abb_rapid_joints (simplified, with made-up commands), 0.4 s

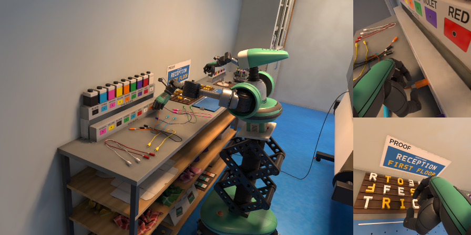R joints 48 84 -12 127 64 -83 65, 491 -339 227, 24 11 -96, 89 -42 17, 12, tips 17 28 107, 17 66 108, 6 43 75, -10 41 66, -22 39 60. L joints 104 15 -106 67 64 -98 149, 653 141 43, 33 0 -94, 1 -100 1, 14, tips 17 -27 106, 17 -67 108, 7 -44 73, -10 -41 64, -21 -39 57. Torso joints 205. Base. Camera -266 1698 756, 40 -83 -39, -88 -47 9
T_ROB_R: MoveAbsJ [47.9,83.7,-12.1,127.2,64.2,-82.9,64.8], v10, fine, tool0;
T_ROB_R: g_MoveTo 12.1;
T_ROB_R: Set_thumb [17.1,27.6,106.6];
T_ROB_R: Set_index [17.3,66.2,107.9];
T_ROB_R: Set_middle [6.0,43.2,74.7];
T_ROB_R: Set_ring [-9.7,40.5,66.2];
T_ROB_R: Set_little [-21.5,38.9,59.7];
T_ROB_L: MoveAbsJ [104.5,14.8,-105.8,67.2,64.2,-98.3,149.3], v10, fine, tool0;
T_ROB_L: g_MoveTo 13.7;
T_ROB_L: Set_thumb [17.3,-26.6,106.4];
T_ROB_L: Set_index [17.3,-66.7,107.9];
T_ROB_L: Set_middle [6.6,-43.8,73.1];
T_ROB_L: Set_ring [-9.8,-40.7,64.5];
T_ROB_L: Set_little [-21.3,-38.6,57.3];
Set_torso [204.8];
Set_base [0.0,0.0,0.0];

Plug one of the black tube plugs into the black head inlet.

T_ROB_R: MoveAbsJ [47.7,83.8,-12.2,127.2,64.1,-82.7,64.9], v10, fine, tool0;
T_ROB_R: Set_thumb [17.1,27.5,106.6];
T_ROB_R: Set_index [16.8,66.6,107.6];
T_ROB_R: Set_middle [6.0,43.2,74.8];
T_ROB_R: Set_ring [-9.7,40.8,66.2];
T_ROB_R: Set_little [-20.5,39.0,59.7];
T_ROB_L: MoveAbsJ [112.5,23.8,-105.3,88.8,65.8,-104.4,149.9], v300, fine, tool0;
T_ROB_L: g_MoveTo 13.3;
T_ROB_L: Set_thumb [17.5,-26.5,106.4];
T_ROB_L: Set_index [17.2,-66.0,107.6];
T_ROB_L: Set_middle [6.6,-43.9,73.5];
T_ROB_L: Set_ring [-9.8,-40.7,65.5];
T_ROB_L: Set_little [-21.1,-39.4,59.4];
Set_torso [205.6];
Set_base [0.1,0.0,0.0];
